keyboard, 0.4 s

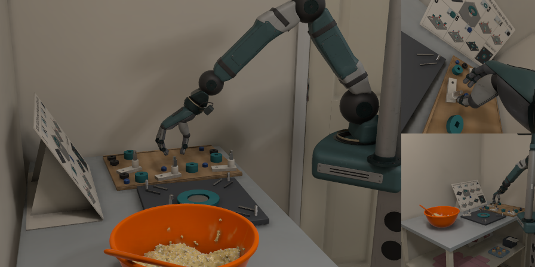R -83 510 1545, 0 100 0, -100 0 0, 34, tips 15 23 125, 24 71 126, 6 71 125. Base. Camera 606, 0 28 96, 100 0 0

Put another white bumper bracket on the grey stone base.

> f7
